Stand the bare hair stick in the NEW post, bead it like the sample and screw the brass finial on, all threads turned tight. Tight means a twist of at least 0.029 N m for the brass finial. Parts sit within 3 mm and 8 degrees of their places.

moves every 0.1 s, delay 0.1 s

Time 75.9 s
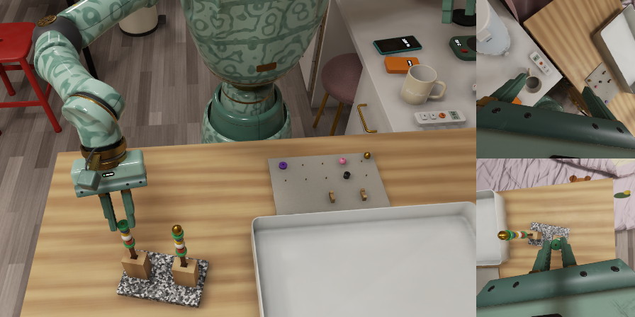C550 R447668352508592461402500479019e409633435 L630653485510590458425479437110e641646565

hold
hold
hold
R498497507
R496494518
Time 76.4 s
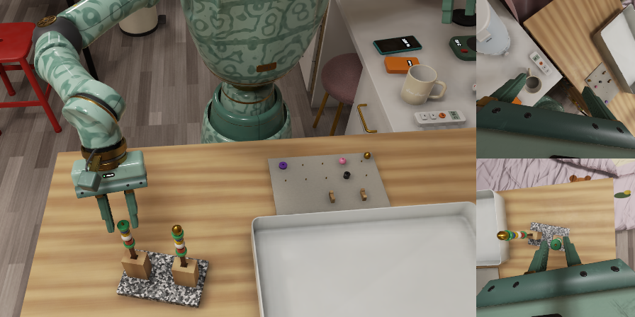C550 R447669352508592462402500479029e409633435 L630653485510590458425479437110e641646565

R503495527500498500500
R517499531501494500500
R532506530501491500500
R543511528501489500500
R549514527501488500500
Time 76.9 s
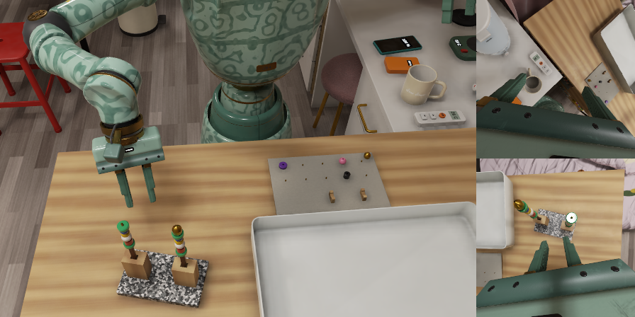C550 R456669366511592462405500470029e403633440 L630653485510590458425479437110e641646565

R550514526500488500500
R550513526500488500500
R550513526501487500500e517504488
R550514526501487499500
R549514526500488499500
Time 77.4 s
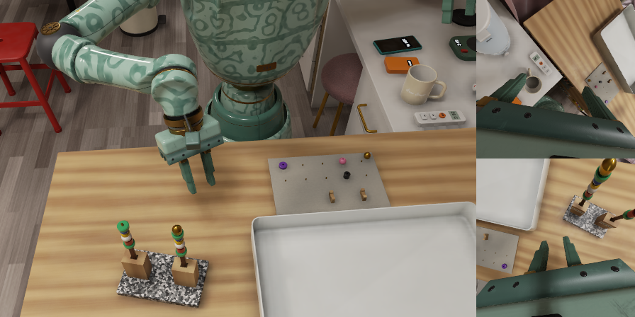C550 R483676380519592466414499449029e410636435 L630653485510590458425479437110e641646565

R549514527500488500500
R549513526500488500500
R548513526501487500500
R548514527501487500500
R549513527500488499500
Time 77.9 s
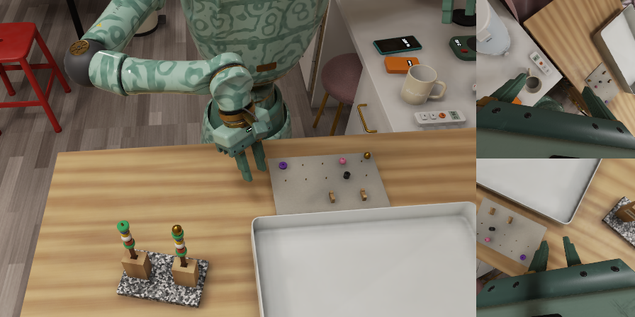C550 R509684393526593472428499431029e424641428 L630653485510590458425479437110e641646565

R549513526500488499500
R548514526500488500500
R548514526500488500500
R548513527500488500500
R548513527500488500500
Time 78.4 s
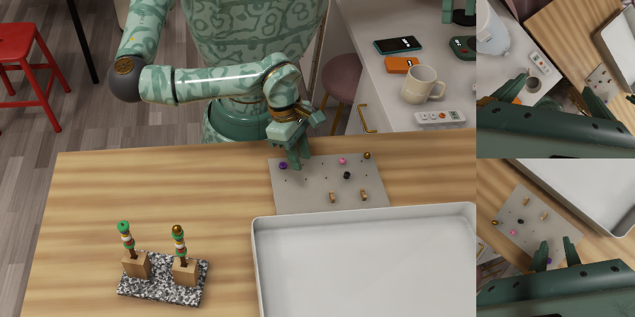C550 R535692407531593479445499417029e445647423 L630653485510590458425479437110e641646565

R548513527500488499500
R548513527500488499500
R548513526500487500500
R548513526500487500500
R547513526500488499500
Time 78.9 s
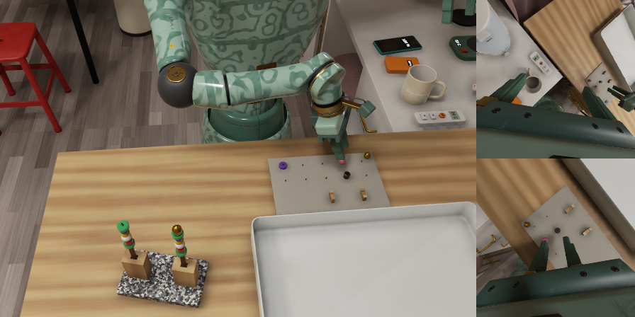C550 R561699421534593487465500406029e468652425 L630653485510590458425479437110e641646565

R546513526500488499500
R538514521499490499500
R524516513499494499500
R510514505
R502507501
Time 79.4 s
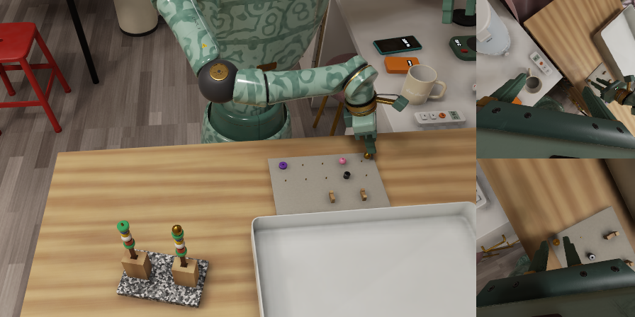C550 R580708431537593493481500402029e488657433 L630653485510590458425479437110e641646565

R500501500500500500500
hold
hold
R500508500
R501516500
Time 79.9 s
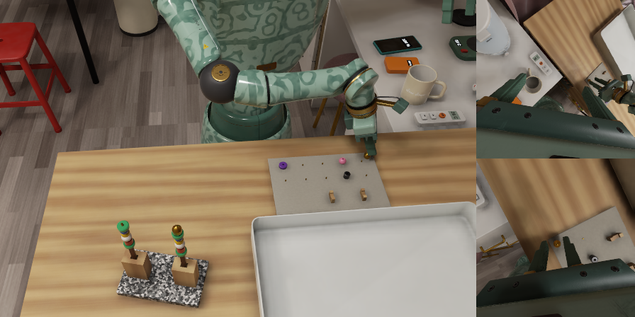C550 R581709431537593493481500402029e489658434 L630653485510590458425479437110e641646565

R500519501
R500516501
R499509500
hold
R500500500
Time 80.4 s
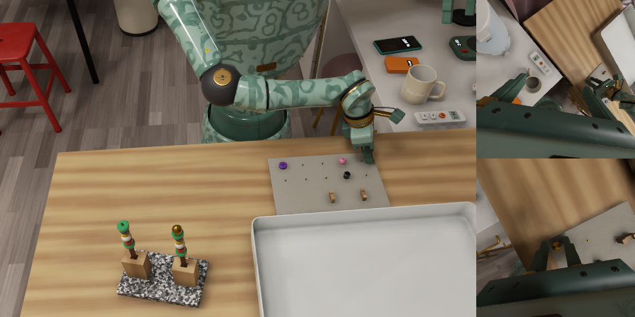C550 R581717431536593493481500402029e489662436 L630653485510590458425479437110e641646565

R500500500500500500470
hold
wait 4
R500499501
R500497501
R500489500
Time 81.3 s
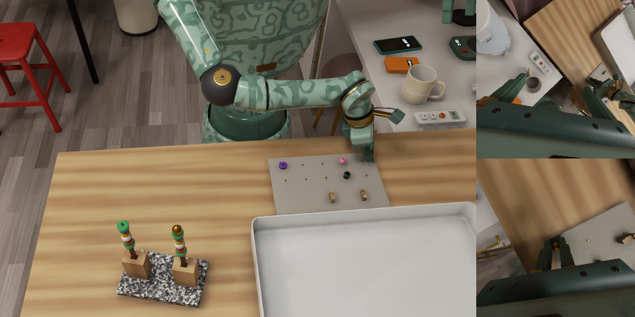C550 R581717431536593493481500402015e489662436 L630653485510590458425479437110e641646565

R498480499
R491472496500502500500
R482468490500505500500
R469473482501508500500
R458480476501511500500
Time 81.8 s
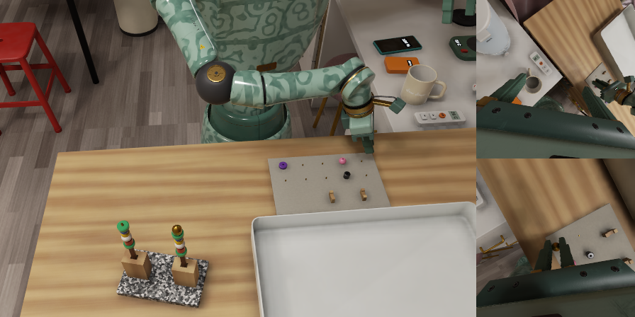C550 R577706429537593491478499402015e485657432 L630653485510590458425479437110e641646565

R453484473500512500500
R452484472500512500500
R452484472500513501500
R452485472501513501500
R452485472501512501500
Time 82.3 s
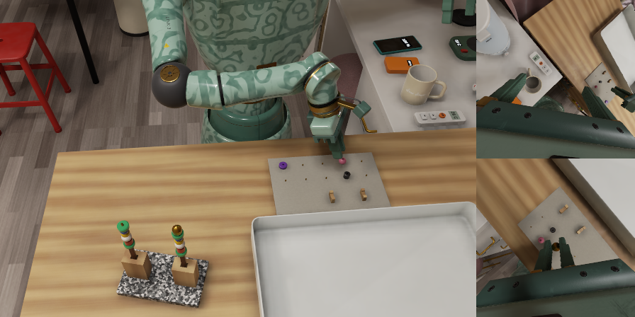C550 R554696415534592484458500409015e463651424 L630653485510590458425479437110e641646565

R452484472500512500500
R452484472500513500500
R452485473500513501500
R452484472500512501500
R452484472500512500500
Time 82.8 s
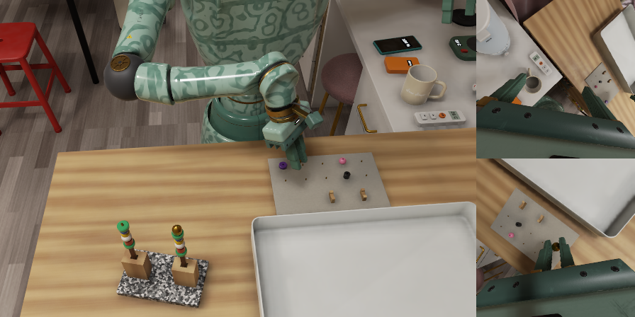C550 R528688401530593477438500421015e441645423 L630653485510590458425479437110e641646565

R452484473500513500500
R452484473500513501500
R452484473500512501500
R452484473500512500500
R452484473500512500500
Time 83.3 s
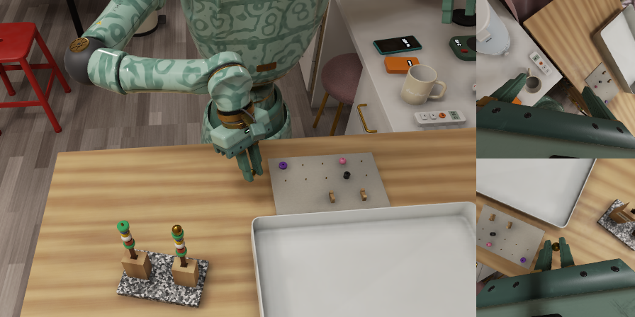C550 R503679387524593471422500437015e423639428 L630653485510590458425479437110e641646565

R452484473500512500500
R453485473500513501500
R453484473500513501500
R453484473500512500500
R452484474499512500500
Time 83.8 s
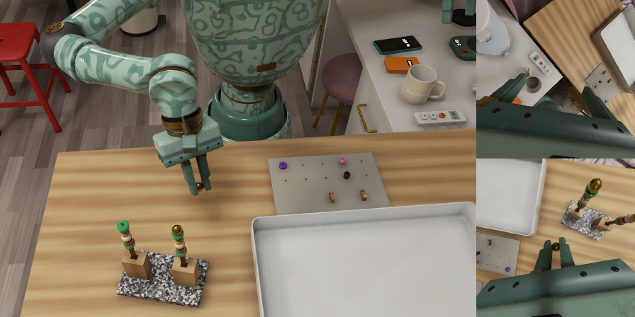C550 R477671372516593466410500457015e412634434 L630653485510590458425479437110e641646565

R453484474499512501500
R457485476500511501500
R465489481500509501500
R475492487499507500500
R487495493
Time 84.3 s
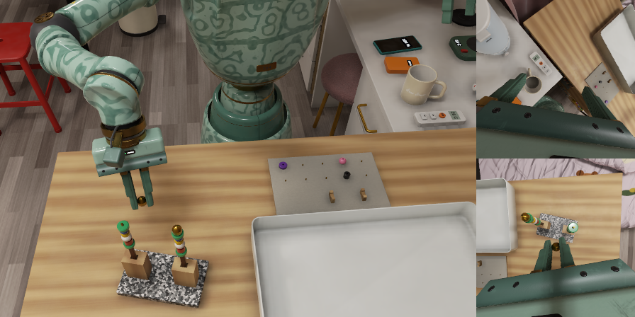C550 R454664360509593464403500475015e409631436 L630653485510590458425479437110e641646565

hold
hold
hold
R498500495
R495500489
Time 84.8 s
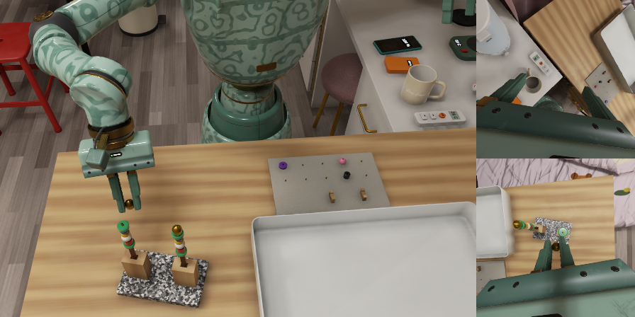C550 R451662358508593463402500478015e408631436 L630653485510590458425479437110e641646565

R494501486
R494501487
R496501490
R497501494
R499502497
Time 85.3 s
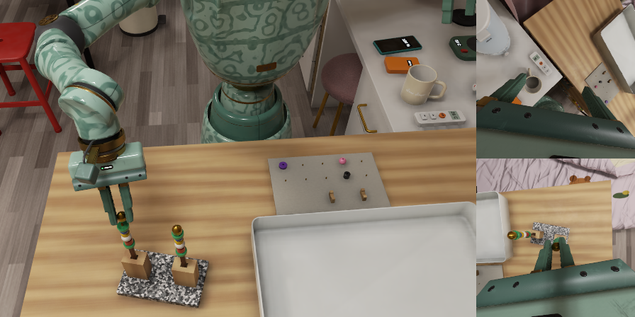C550 R448663352508593463402500478015e412631434 L630653485510590458425479437110e641646565

R500503499
R500504501
R500504501
R499504501
R499505500
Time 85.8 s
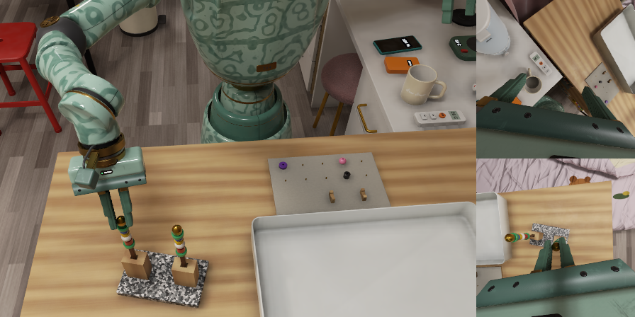C550 R448665351508592463402500478015e412632433 L630653485510590458425479437110e641646565

hold
R500505500
Re500498499
hold
hold
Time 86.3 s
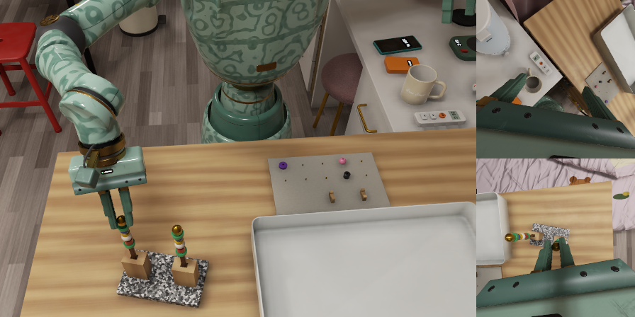C550 R448665351508592462402500478015e412632434 L630653485510590458425479437110e641646565

R499500500
R499496501
R503494507
R506493514
R507495517
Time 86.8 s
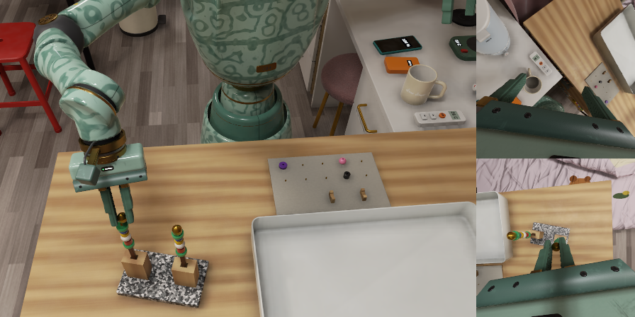C550 R449663353508592463402500478015e411631434 L630653485510590458425479437110e641646565

R506498516
R504500510
hold
hold
hold
R498499495
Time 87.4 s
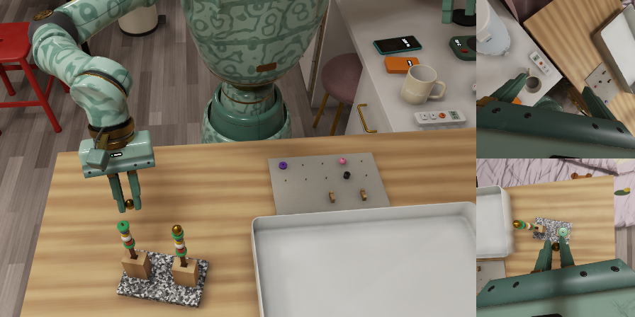C550 R451663358508593463402500478015e408630436 L630653485510590458425479437110e641646565

R495499489
R493500486
R493501486
R496501490
R497501494
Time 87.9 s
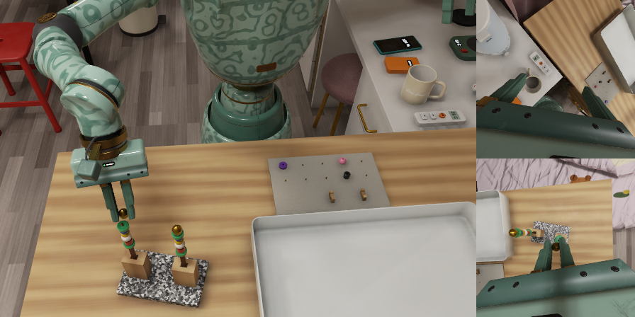C550 R448663353508593463402500478015e411631434 L630653485510590458425479437110e641646565

R499502497
R499504499
R500504501
R500504501
R500504501
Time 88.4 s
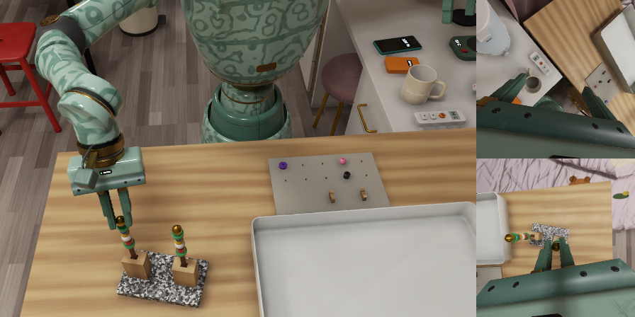C550 R448664351508593463402500478015e412631433 L630653485510590458425479437110e641646565

R500504500
hold
hold
R500501500500500500513
hold
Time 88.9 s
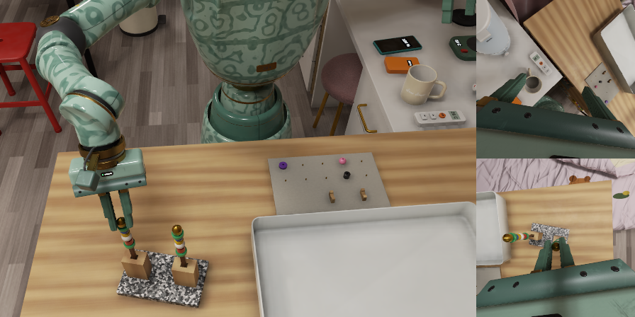C550 R448666351508593463402500478015e412632434 L630653485510590458425479437110e641646565

hold
hold
R500499502502500500500
R499499502506500501500
R499500502510500503500
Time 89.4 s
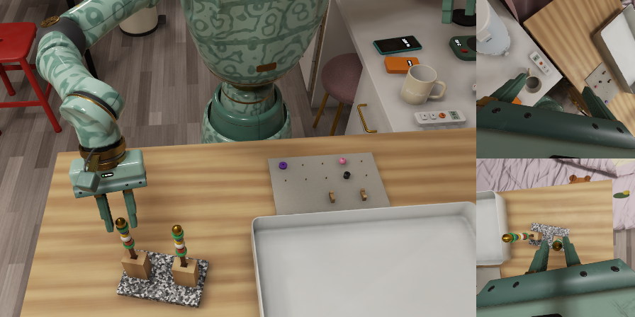C550 R448666351508593464402500478028e412632433 L630653485510590458425479437110e641646565

R499500502513501504500
R499500503515501504500
R499499504516500504500
R499498504515500504500
R499498503512500503500
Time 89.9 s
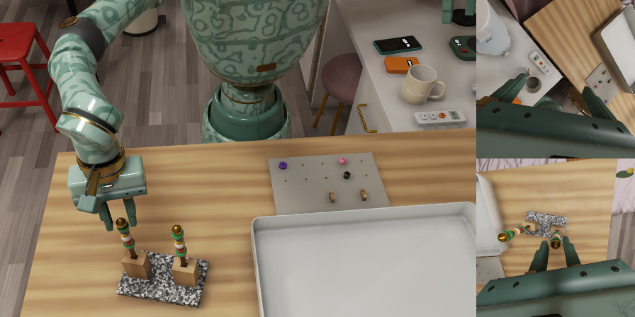C550 R447666352503599488402500479028e426628426 L630653485510590458425479437110e641646565

R500499502508500502500
hold
R499500501
hold
R499500500500501500497
